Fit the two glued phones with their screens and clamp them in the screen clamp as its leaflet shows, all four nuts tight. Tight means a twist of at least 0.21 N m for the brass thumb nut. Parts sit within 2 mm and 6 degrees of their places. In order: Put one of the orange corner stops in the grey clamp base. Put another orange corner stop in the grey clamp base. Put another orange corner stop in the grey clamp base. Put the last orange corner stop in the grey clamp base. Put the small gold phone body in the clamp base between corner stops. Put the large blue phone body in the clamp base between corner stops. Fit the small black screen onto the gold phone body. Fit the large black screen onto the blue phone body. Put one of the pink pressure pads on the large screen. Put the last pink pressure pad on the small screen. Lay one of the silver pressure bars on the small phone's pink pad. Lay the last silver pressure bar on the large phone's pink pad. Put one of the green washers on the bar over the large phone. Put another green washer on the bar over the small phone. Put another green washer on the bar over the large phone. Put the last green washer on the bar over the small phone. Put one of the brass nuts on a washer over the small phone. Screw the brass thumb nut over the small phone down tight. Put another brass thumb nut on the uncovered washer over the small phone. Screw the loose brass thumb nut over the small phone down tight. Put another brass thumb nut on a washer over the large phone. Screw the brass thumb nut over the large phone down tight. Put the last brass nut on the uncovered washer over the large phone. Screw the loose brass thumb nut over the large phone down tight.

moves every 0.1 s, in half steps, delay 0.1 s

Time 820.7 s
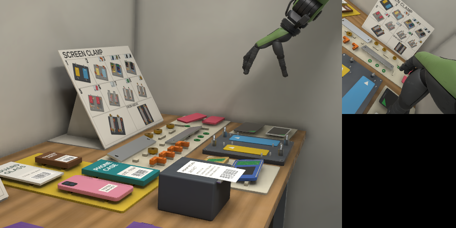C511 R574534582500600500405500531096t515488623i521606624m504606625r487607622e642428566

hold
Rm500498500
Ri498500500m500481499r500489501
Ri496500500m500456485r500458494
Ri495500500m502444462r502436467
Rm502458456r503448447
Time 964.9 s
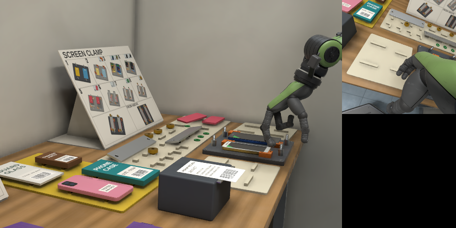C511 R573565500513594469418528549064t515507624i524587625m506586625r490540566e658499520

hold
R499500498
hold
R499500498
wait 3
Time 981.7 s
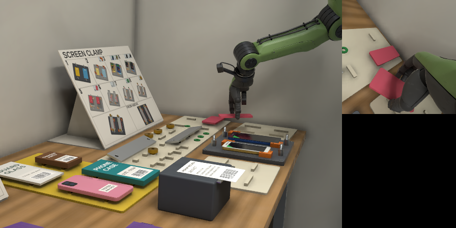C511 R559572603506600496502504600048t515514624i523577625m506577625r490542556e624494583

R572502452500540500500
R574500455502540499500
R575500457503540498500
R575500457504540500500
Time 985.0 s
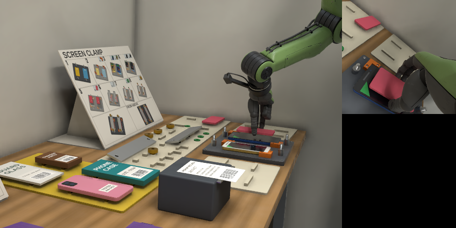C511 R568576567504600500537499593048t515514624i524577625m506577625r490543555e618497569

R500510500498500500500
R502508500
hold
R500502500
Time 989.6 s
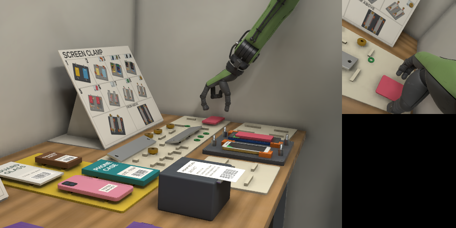C511 R542571627504600496411506546063t515508625i524586625m507586625r490540566e601461602

R494518520505492505500
R496514509
R498506502500500502500
hold
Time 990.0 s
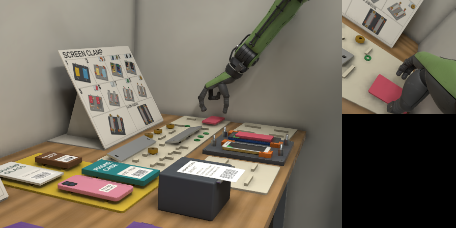C511 R541573630502600499409502540063t515508625i524586625m507586625r490540566e601467599

hold
R498516500501502504500
R498530500503502505500
R500536498
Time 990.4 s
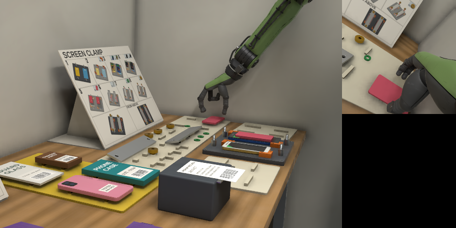C511 R541575630500600499409500541063t515508625i524586625m507586625r490540566e601469598

R500530498505502503500
R500524498504504501500
R500518498
R500510500
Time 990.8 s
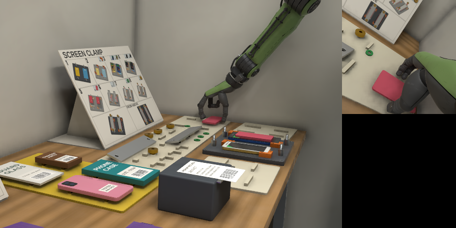C511 R541581630498600502410498542063t515508625i524586625m507586625r490540566e601477593

hold
R500500500
Rt500502500i500495500m500496500
Rt500503500m500495500
Ri500495500m500495500
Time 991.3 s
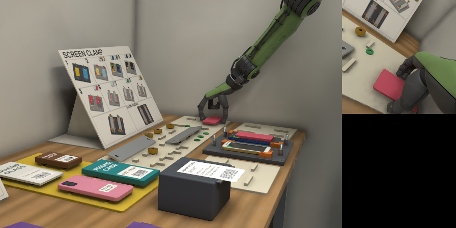C511 R541582630498600502410497543062t515508625i524585625m507586625r490540566e600478592

Rt500503500i500495500m500495500
Rt500503500i500495500m500495500
Ri500495500m500495500
Rt500503500i500495500m500495500
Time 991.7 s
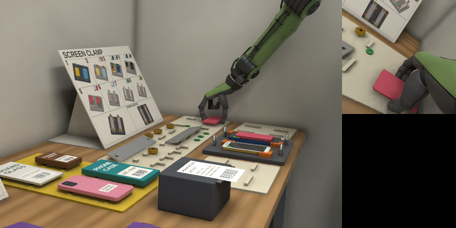C511 R541582630498600502410497543052t515512625i524579625m506579625r490540566e600478592

Rt500499500i500495500m500499500
Rt500503499i500499500m500499499
Rt500508499i499498500m500497499r500500497
Rt501511499m500496499
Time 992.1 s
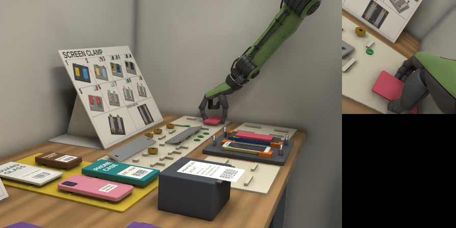C511 R541582630498600502410497543050t515511625i524576626m507576625r490540566e600478592

Rt501510499i499495499m500494499r500500497
Rr500500497
Ri500494499
Rr500500497
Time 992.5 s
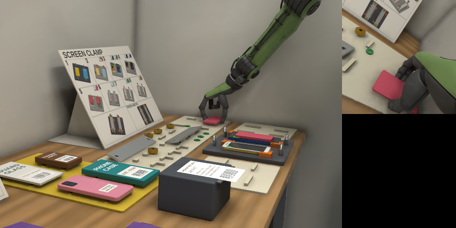C511 R541582630498600502410497543048t515513624i523575625m507576625r490541562e600478592

R500498500
R500488500t500510499r500501497
R500476498499500496500
R507470484497498495500
R515474464492498491500i500496499r500501498
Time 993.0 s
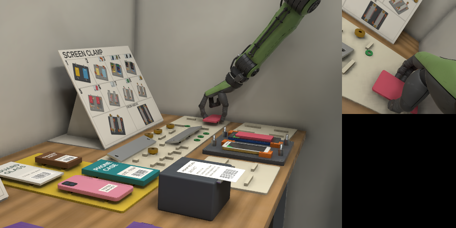C511 R541580630499600502410498543048t515512624i524575625m507575625r490541558e601475594

R524486440490510490500
R531496422492526490500
R534500419494536491500
R531498426497538495500
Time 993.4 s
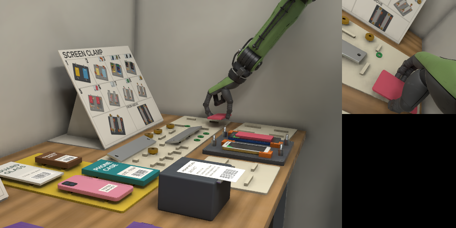C511 R545577619505600497413506549048t515513624i524575625m507576625r490542556e605467599

R531496434497538497500
R532496438500538498500
R530498440500538498500
R530498440500538500500
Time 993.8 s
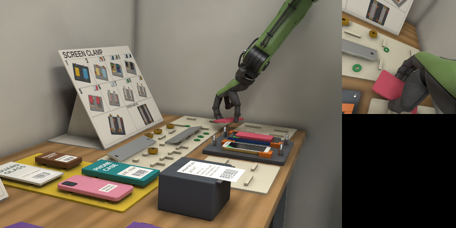C511 R551576605506600493430509571048t515513624i524575625m507576625r490542556e609467599

R528498441500538500500
R526498441500538500500
R527498443500538500500
R526498448500538500500
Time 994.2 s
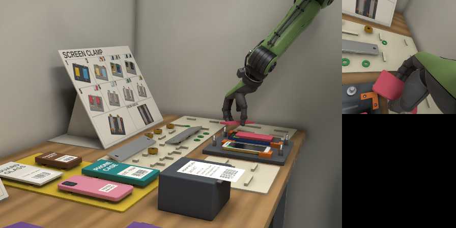C511 R556576594504600492451509587048t515513624i524575625m507576625r490542556e614472595

R524498450500538500500
R522498450500538500500
R521498453500538500500
R519498455502538500500
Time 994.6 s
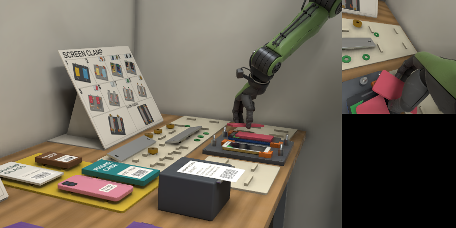C511 R561575583501600491477509597048t515513624i524575625m507576625r490542556e619479589

R518498457502538498500
R516498458502538498500
R514498460504538499500
R514498462504538499500
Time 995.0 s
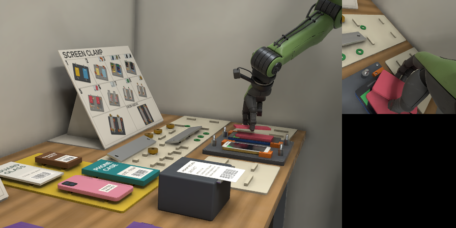C511 R565574575500600493504507600048t515513624i524575625m507576625r490542556e621487581

R514498462506538499500
R513498463505538497500
R511496465506538499500
R511496465508536498500
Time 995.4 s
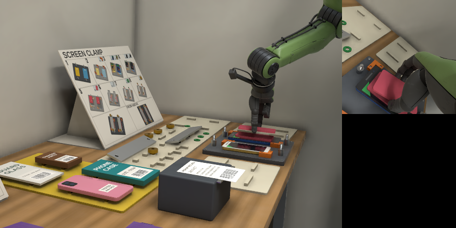C511 R568574567499600496530504595048t515513624i524575625m507576625r490542556e621494573

R510496469508532498500
R509498474507528496500
R506498480506522499500
R505498485504516499500
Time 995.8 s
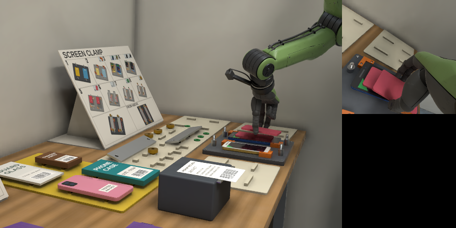C511 R570573561500600502552499586048t515513624i524575625m507576625r490542556e619499565

hold
R501500496502504498500
hold
R500500498500500500500
